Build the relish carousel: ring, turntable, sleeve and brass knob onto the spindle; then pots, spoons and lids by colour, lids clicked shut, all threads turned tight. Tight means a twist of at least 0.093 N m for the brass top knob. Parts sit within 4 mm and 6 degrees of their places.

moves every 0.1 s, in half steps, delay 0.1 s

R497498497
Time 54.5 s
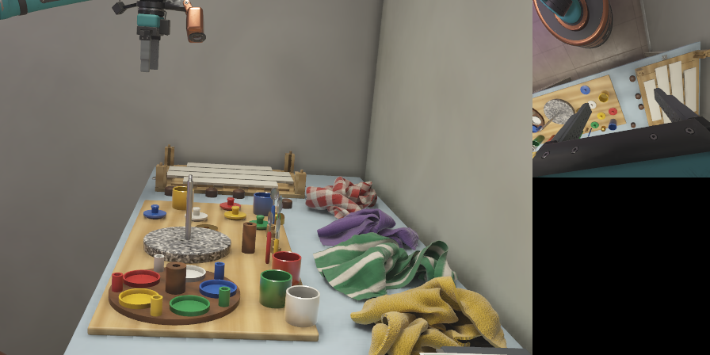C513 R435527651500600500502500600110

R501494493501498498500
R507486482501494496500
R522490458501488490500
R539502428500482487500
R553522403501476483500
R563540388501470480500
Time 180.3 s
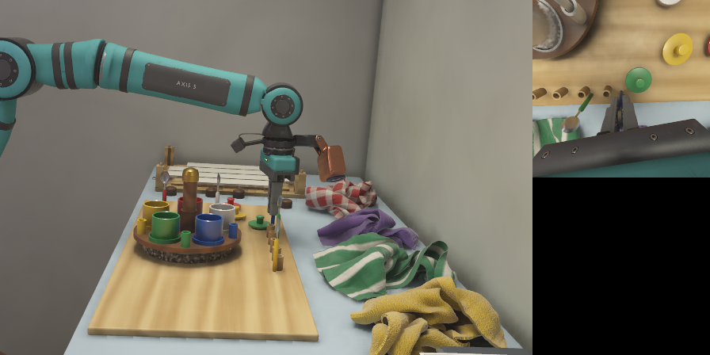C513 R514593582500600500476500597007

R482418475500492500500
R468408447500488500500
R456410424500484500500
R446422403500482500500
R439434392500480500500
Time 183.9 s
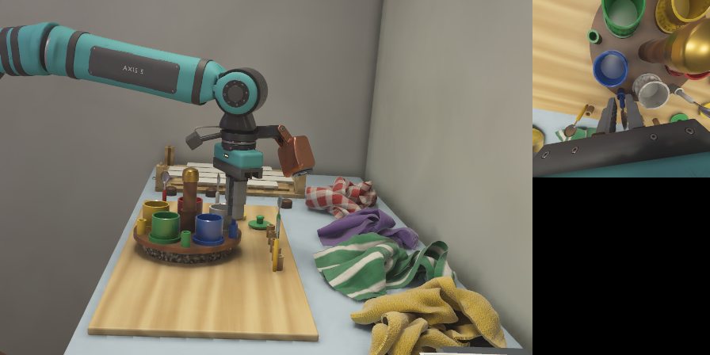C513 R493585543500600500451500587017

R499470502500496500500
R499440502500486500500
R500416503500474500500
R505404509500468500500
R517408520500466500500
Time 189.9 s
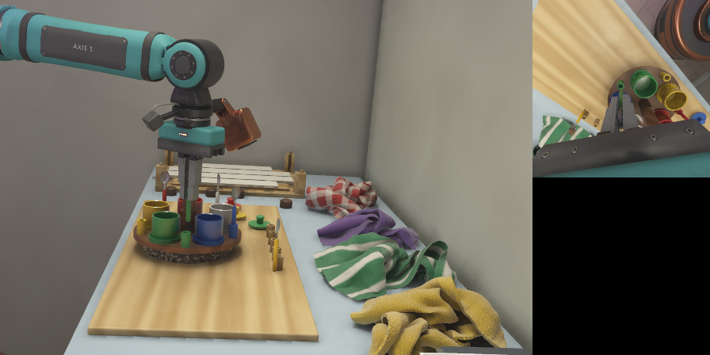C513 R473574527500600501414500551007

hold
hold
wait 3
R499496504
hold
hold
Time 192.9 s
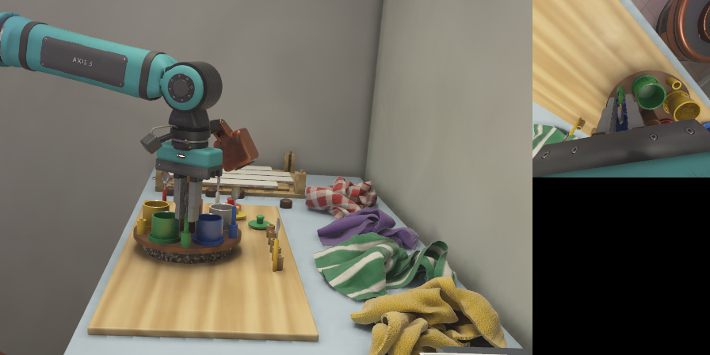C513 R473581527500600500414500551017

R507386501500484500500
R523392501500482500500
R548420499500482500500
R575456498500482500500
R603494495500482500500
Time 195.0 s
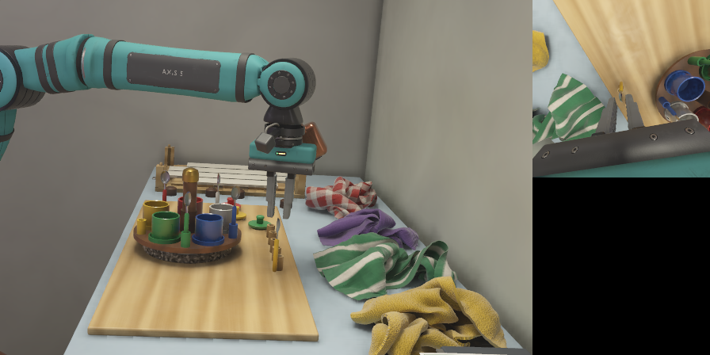C513 R513580525500600500402500519017

R499570502
R497552503
R497534503
hold
hold
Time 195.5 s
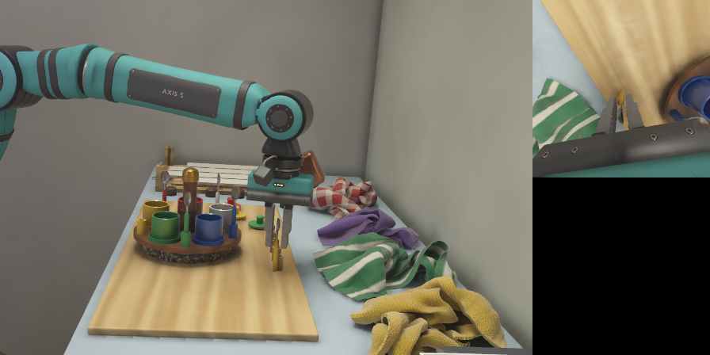C513 R513593525500600500402500519017

R499500502
R497498500499500502483
hold
hold
hold
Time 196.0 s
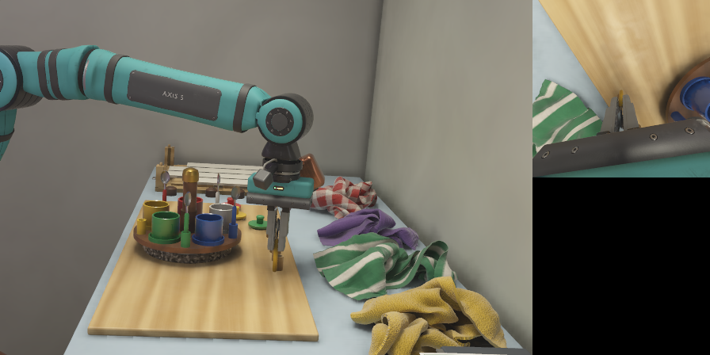C513 R513594525500600500402500519007

R497496503
R497484503
R497466503
R492436504501502498500
R482410506501504498500
R456396512500508500500
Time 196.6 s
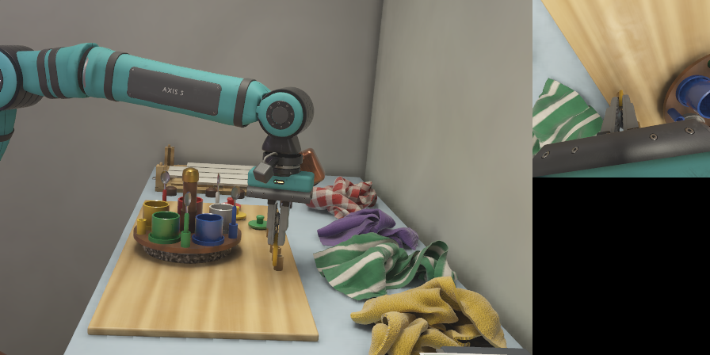C513 R513590525500600500402500520007

R428398521500510500500
R400412529500512500500
R382428534500514500500
R373446537500514500500
R366462539500514500500
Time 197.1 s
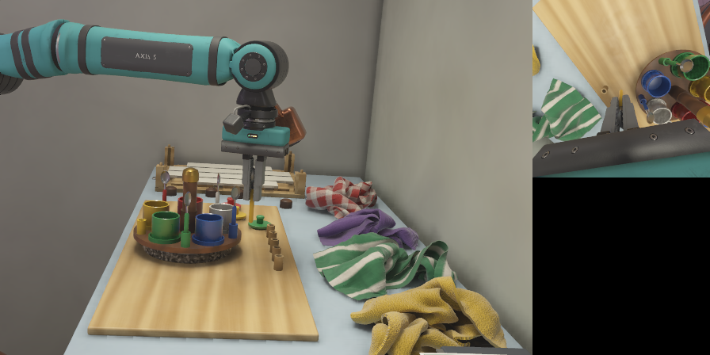C513 R499571529500600500404500526007

R363476539500514500500
R360486539500514500500
R361498538499514502500
R364510538499514502500
R374528535502514501500
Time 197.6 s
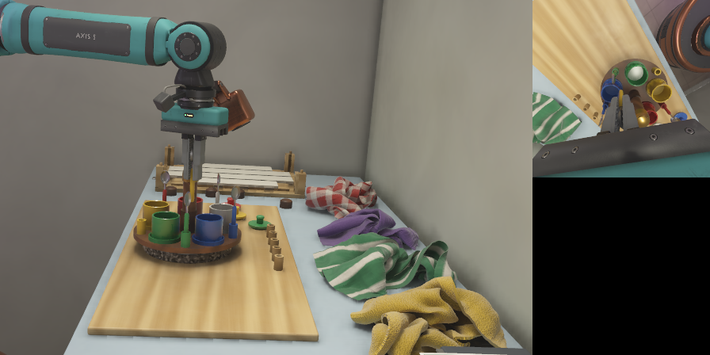C513 R471566536501600500407501536007

R391542531502512501500
R425546521500510500500
R457542514
R482528506500504500500
hold
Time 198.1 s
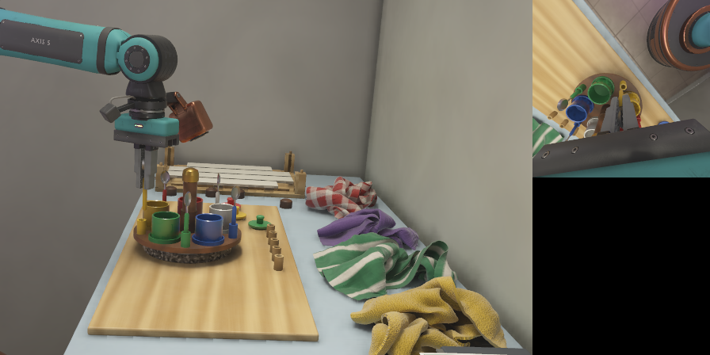C513 R451574541500600500410500543007

hold
hold
hold
R499506502
R497516503
R497530503
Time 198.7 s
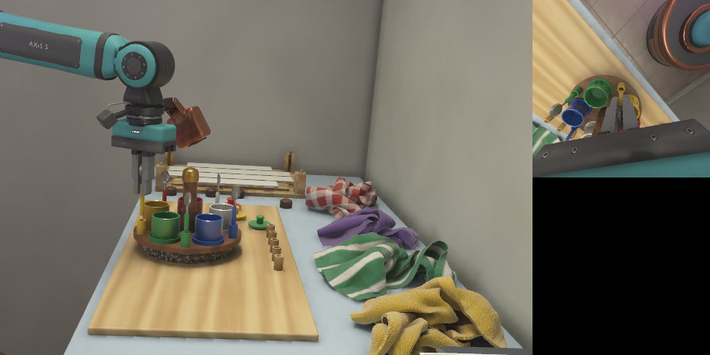C513 R450576542500600500410500544007

R499538502
R499538502
R499534502
R497522500
hold
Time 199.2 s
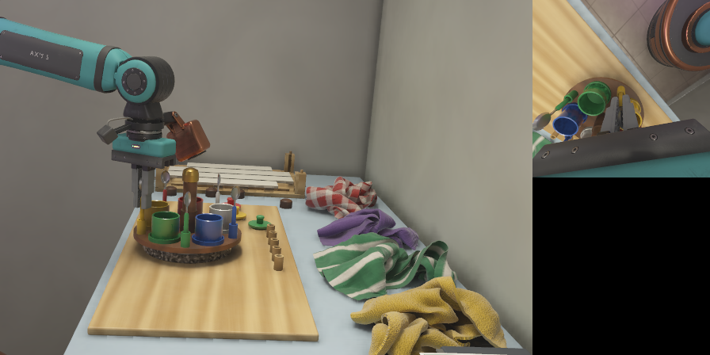C513 R451583542500600500410500544007

hold
hold
hold
hold
R499500502500500500510
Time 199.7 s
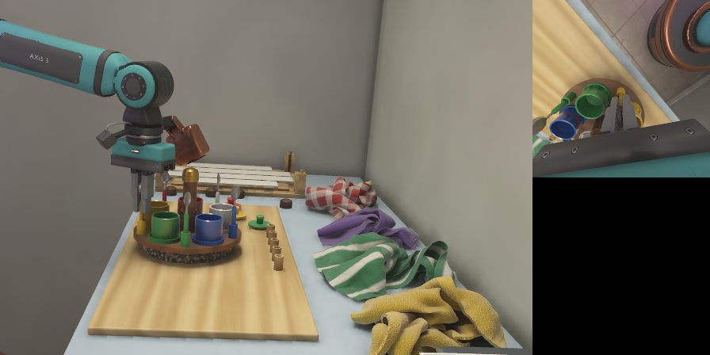C513 R450585542500600500410500544007

hold
hold
hold
R497492500
R497480500
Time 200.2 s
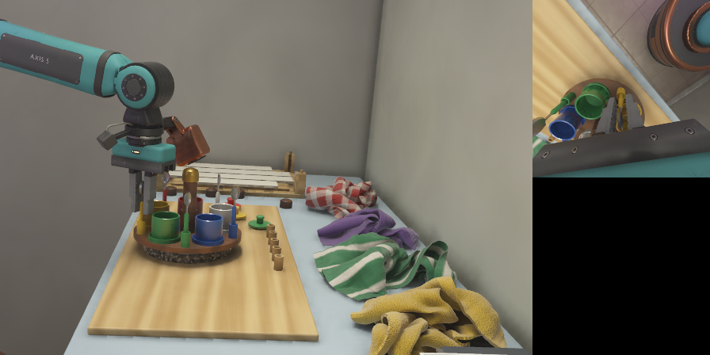C513 R450585542500600500410500544017

R499458502500504500500
R500428503500510500500
R502406510500514500500
R506396524500518500500
R515404547500520500500
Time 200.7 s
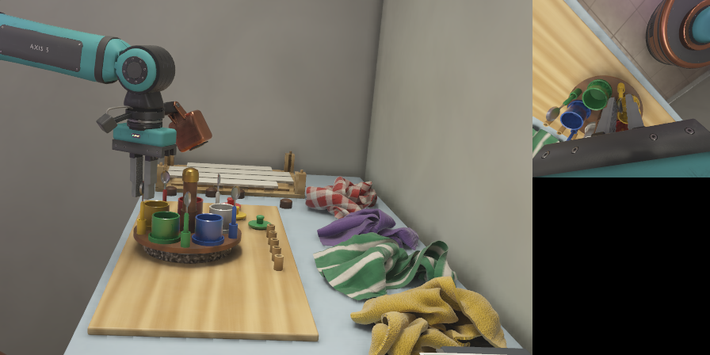C513 R451573542500600500413500549017

R527430577500520500500
R536458603500522500500
R542486621500522500500
R545504627500522500511
R545520629500522500500
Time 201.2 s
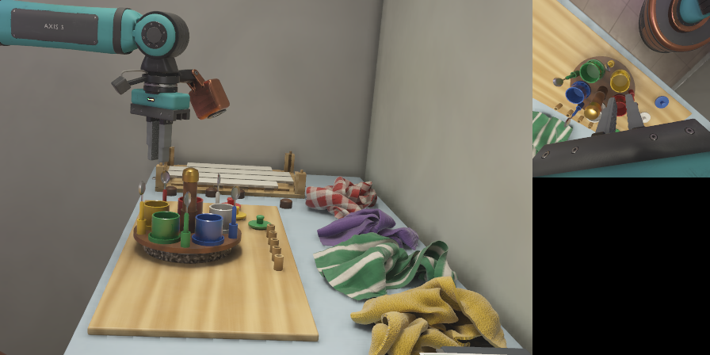C513 R456562557500600500420500560017

R545532627501524498500
R545544624501524498500
R542556618501524498500
R538570610501522498500
R534584596501522498500
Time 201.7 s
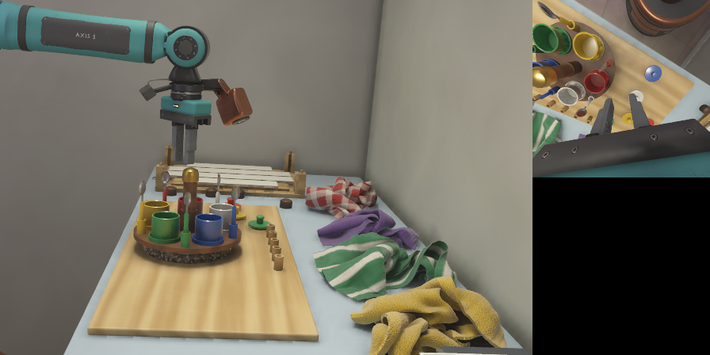C513 R466569583500600499431500573028

R528594578501522498500
R518592557502520501500
R510576535502514501500
R504552517501508498500
R500526506501504498500
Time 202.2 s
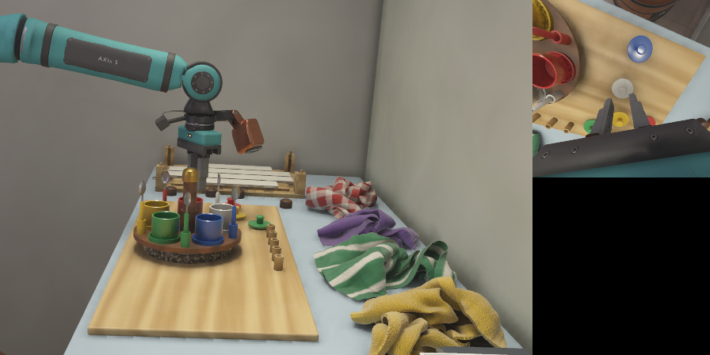C513 R471587599499600499442500582028

hold
hold
hold
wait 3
R498498496
hold
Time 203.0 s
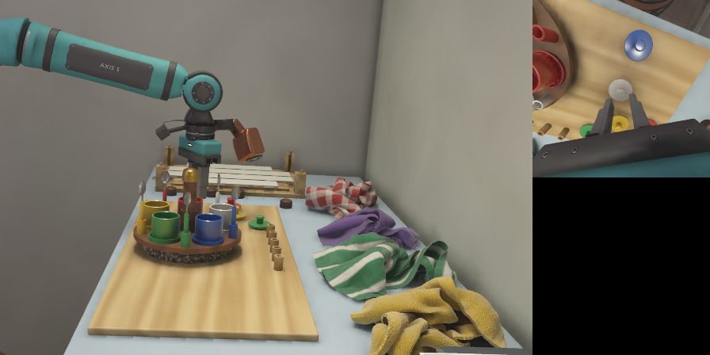C513 R471591599500600500444500583028

hold
hold
hold
R497508500
R497522500
R497542500
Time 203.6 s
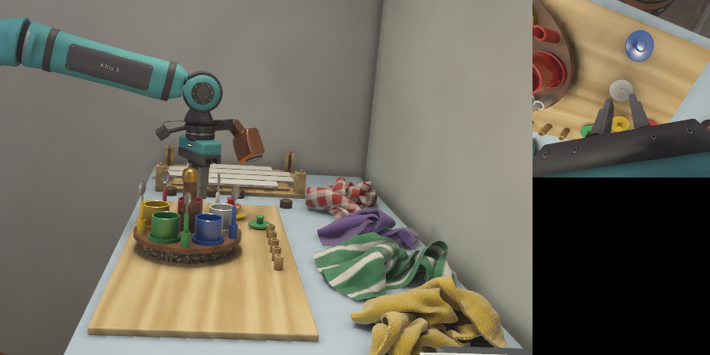C513 R471591599500600500444500583028

R500552500
R498548499
R500534500
hold
R497506500
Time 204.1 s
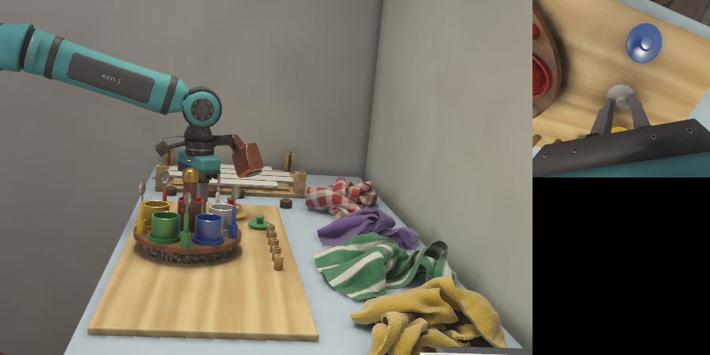C513 R472600599500600500444500583028

hold
R497498500500500500472
R498498499
hold
hold
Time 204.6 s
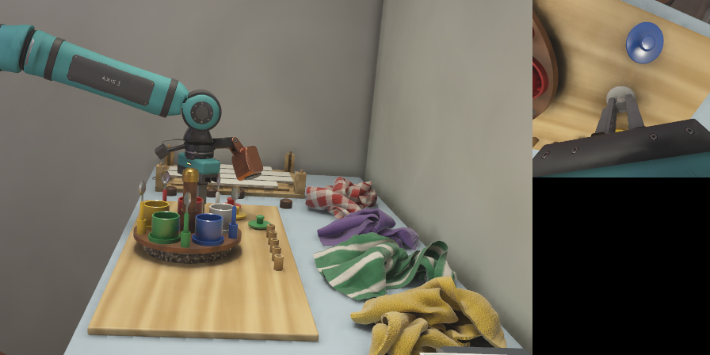C513 R471601599500600500444500583017

R498496499
R498484499
R498468499
R500436497
R501406493
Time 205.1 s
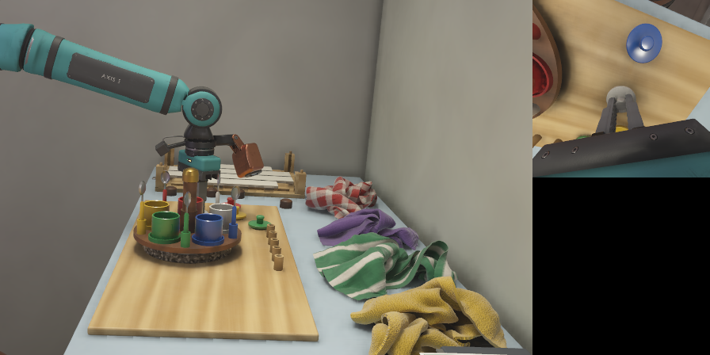C513 R472597599500600500444500583017

R504382480
R508372465
R517374446
R522382430
R529398409
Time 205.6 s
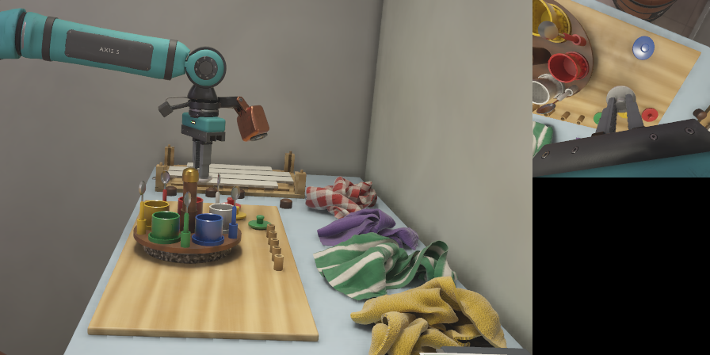C513 R474575593500600500444500583017

R535414396
R538440383
R542464376
R540500374
R538534383
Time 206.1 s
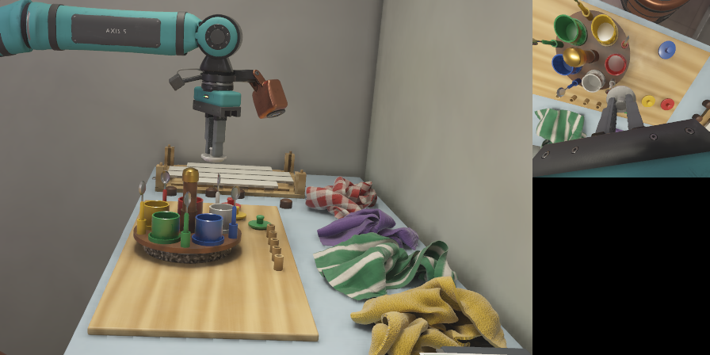C513 R482561571500600501444499583017

R529568409
R519588437
R508582465
R503562484
R500536497
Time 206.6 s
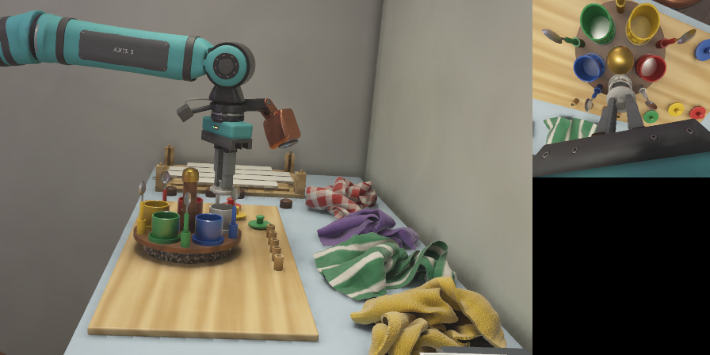C513 R487575555499600500444499583017

hold
hold
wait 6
R499504502
R499510502
R499516502
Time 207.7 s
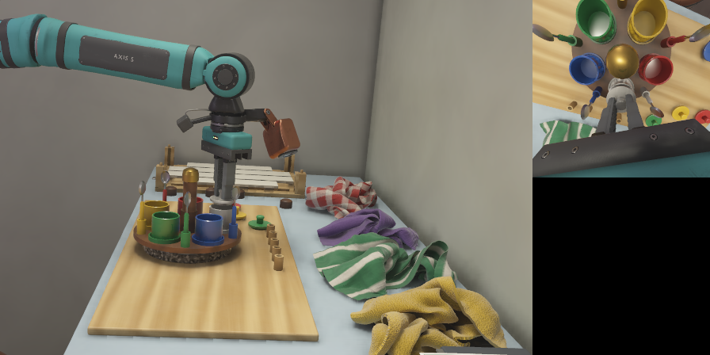C513 R487579555500600500444500583017

R499516502
R499520502
R499524502
R497528500
R497534500
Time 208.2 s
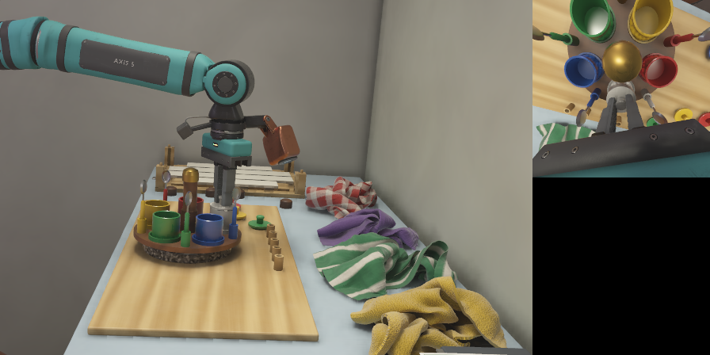C513 R487582555500600500444500583017

R497538500
R499534502
R499522502
R497506500
R497494500
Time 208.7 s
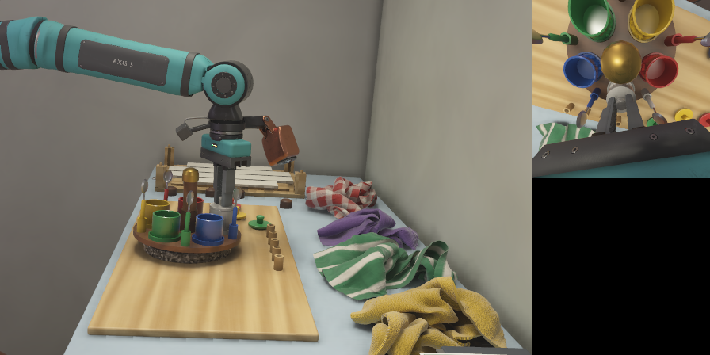C513 R487583556500600500444500583017

R497484500
R496482502
R496482502
hold
hold
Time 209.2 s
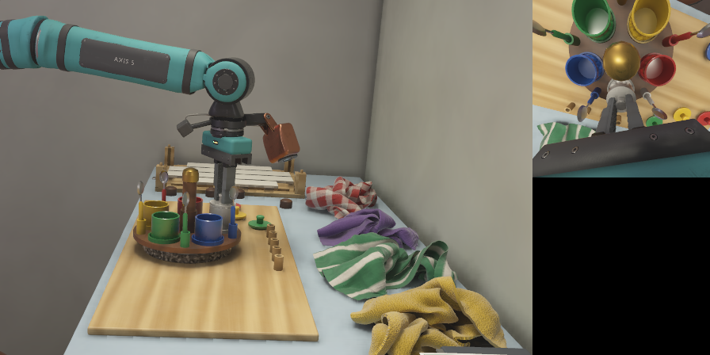C513 R487581556500600500444500583017

hold
hold
hold
hold
hold
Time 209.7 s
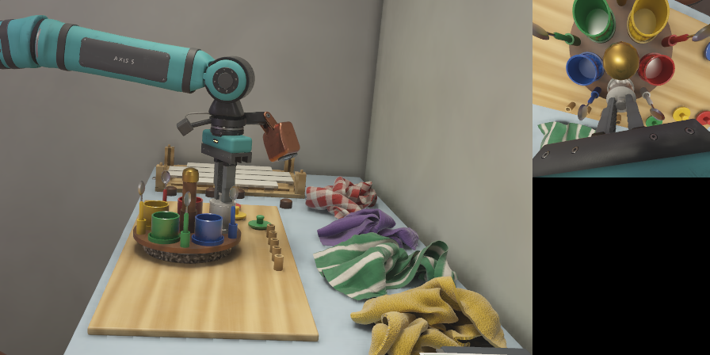C513 R487580556500600500444500583017

hold
hold
R497504500
R497510500
R497510500
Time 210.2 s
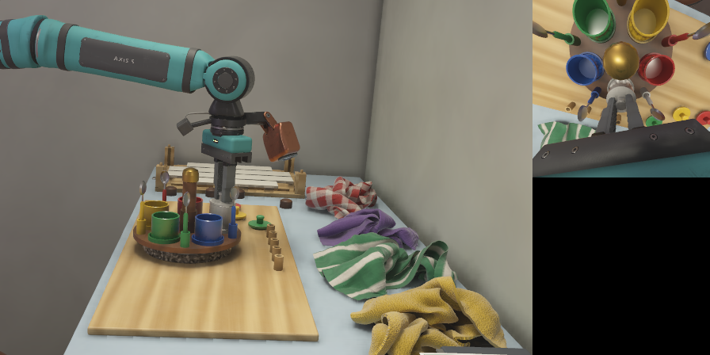C513 R487581556500600500444500583017

R498506499500500500511
hold
hold
R499498502
R499496502
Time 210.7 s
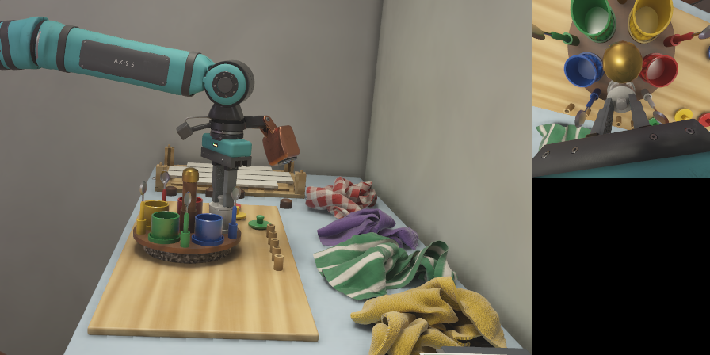C513 R487582555500600500444500583028

R499484502
R497468503498502499500
R496440507498504499500
R499416517
R499408541500506500500
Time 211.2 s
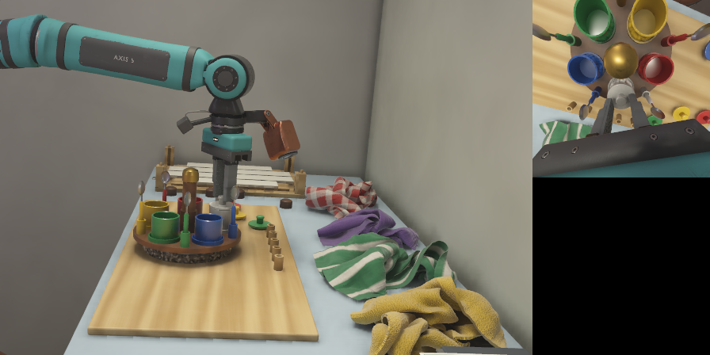C513 R487578556500600500445500583028

R502418569500506500500
R503446599500508500500
R503472620500508500500
R503498630500508500500
R503516633501508498500
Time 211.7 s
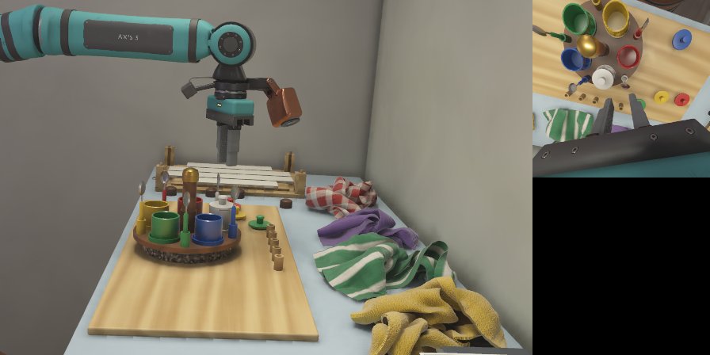C513 R488564573500600499449501586028

R503528633503508500500
R503536633503508500500
R503544630
R503550628500506500500
R504558623500508500500
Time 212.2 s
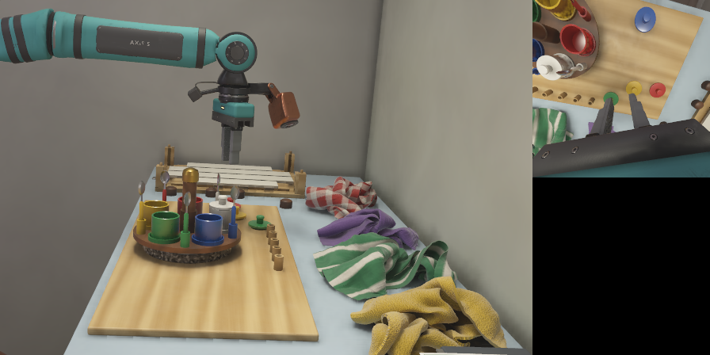C513 R489570597500600500453500588028

R503564618500508500500
R504572605501508498500
R502574588501506498500
R501564561
R499550536502504501500
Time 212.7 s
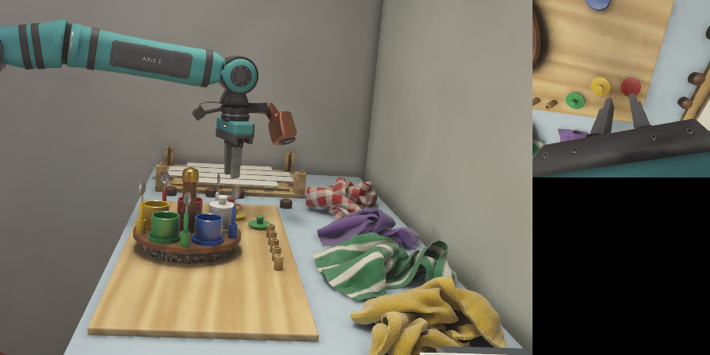C513 R490584621500600499458501591028

R498528514
hold
hold
R498498499501500498500
hold
hold
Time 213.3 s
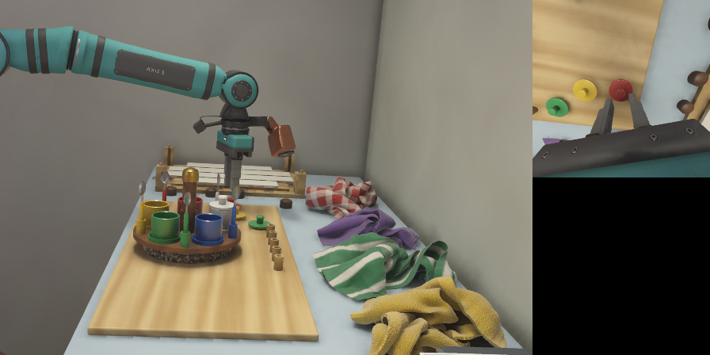C513 R490591625500600500460500591028

hold
hold
hold
R498496496
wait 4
R498510499
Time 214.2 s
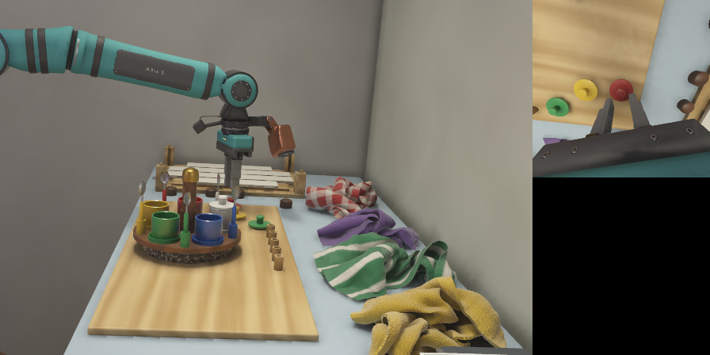C513 R490591625500600500459500591028

R498524499
R498542499
R497552497
R497546497
R497532497
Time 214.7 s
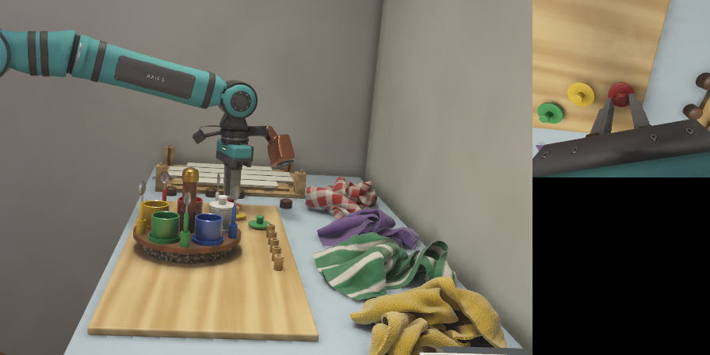C513 R490598625500600500459500591028

R497516500
R498506499
hold
R498498499500500500472
hold
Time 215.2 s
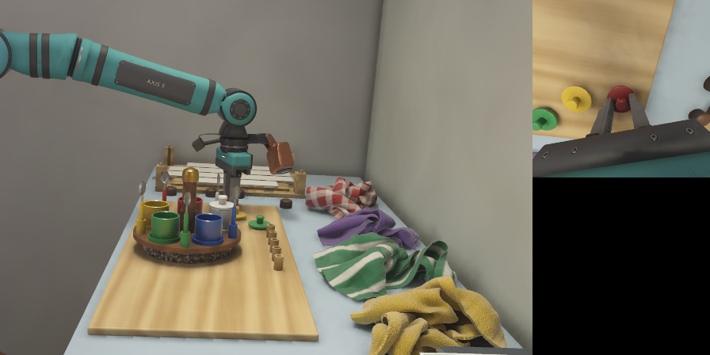C513 R490601625500600500459500591028

hold
hold
R498494499
R498484499
R498466496
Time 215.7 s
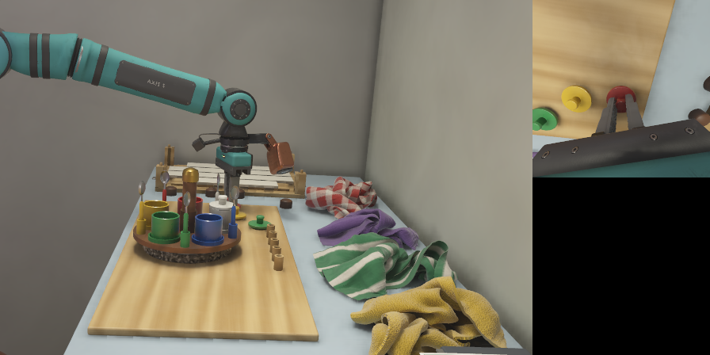C513 R490601625500600500459500591017

R493440484
R486418467
R476412435
R468416408
R460432386
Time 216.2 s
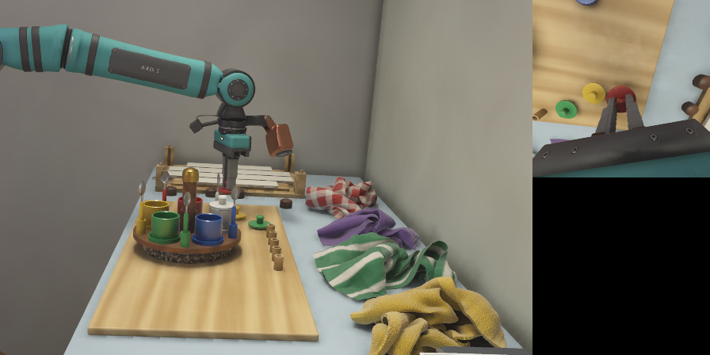C513 R488588619500600500459500591017

R455442373
R454454368
R453460366
R454470365
R453476364
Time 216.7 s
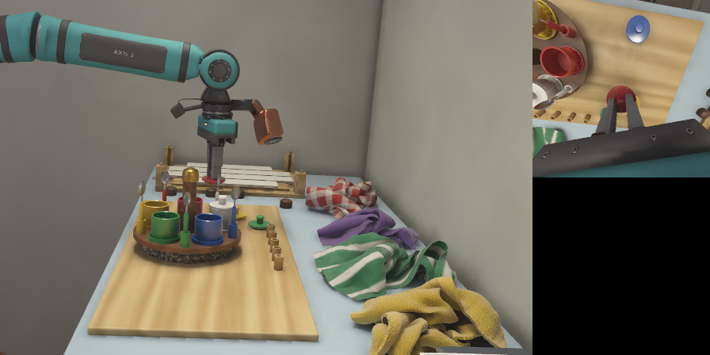C513 R479578593500600501460499591017

R454488368
R457498377
R466510406
R478518440
R489514470
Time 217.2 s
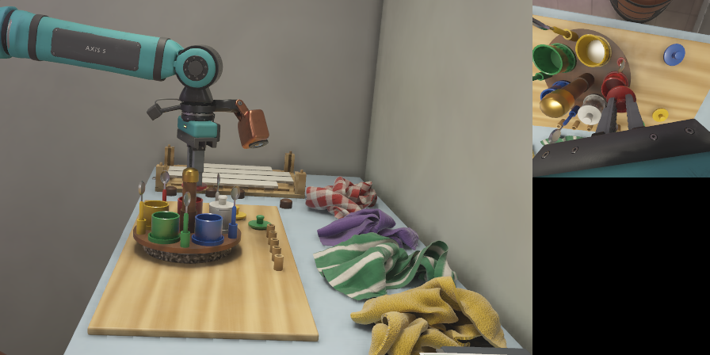C513 R471577568500600501460499591017

hold
hold
R497498500
hold
R497498500
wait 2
R497498503
hold
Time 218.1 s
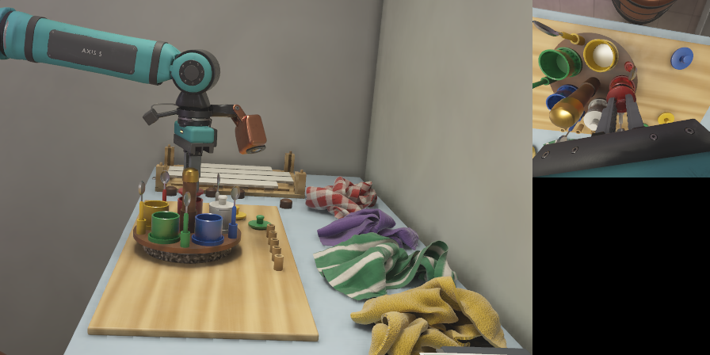C513 R471579566500600500459500591017

hold
R497498500
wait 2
R497506500
R499512502
R499516502
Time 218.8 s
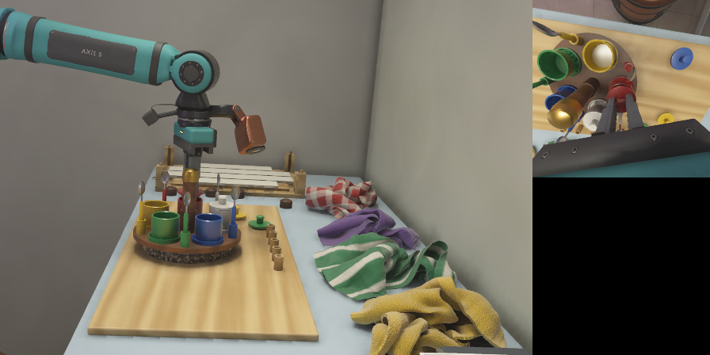C513 R471579566500600500459500591017

R499516502
R497520500
R497524500
R498528499
R498534499
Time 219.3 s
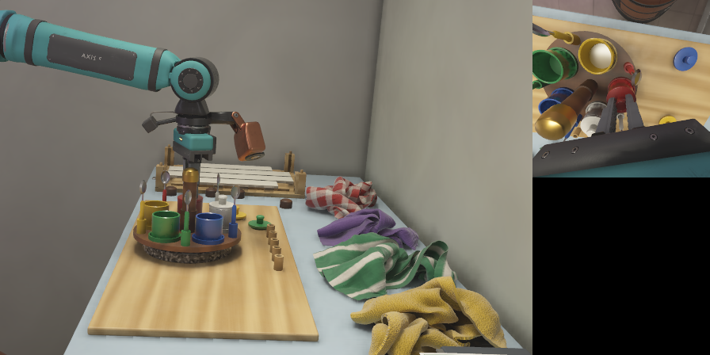C513 R470582566500600500459500591017

R500538500
R500536500
R500522500
R498508499
R498494499
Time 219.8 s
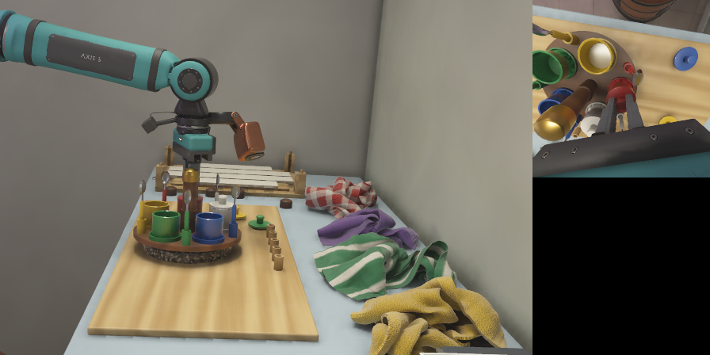C513 R470583566500600500459500591017

R498484499
R496482499
hold
hold
hold
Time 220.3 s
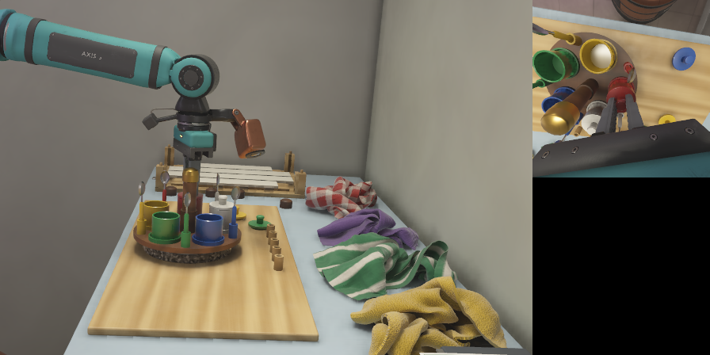C513 R470581566500600500459500591017

hold
hold
hold
R500496500
hold
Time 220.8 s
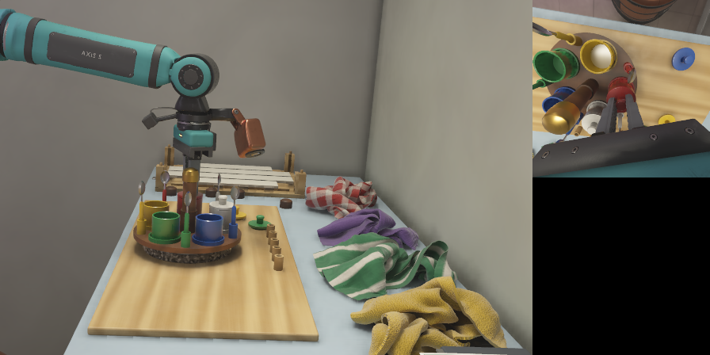C513 R470581566500600500459500591017

R499496502
R499496502
hold
hold
hold
